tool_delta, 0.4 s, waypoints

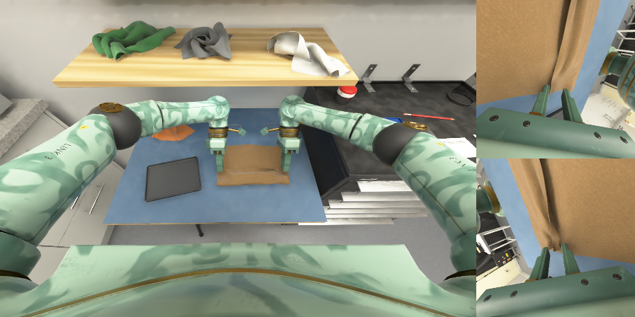R 178 532 296, 1 82 -58, 0 58 82, 24. L -69 533 294, 0 81 -58, 0 -58 -81, 25. Base. Head 0 58. Camera 1382, 0 85 53, 100 0 0

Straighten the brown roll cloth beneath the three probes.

R501502474480501500504 L501498474520500500503 B500500500
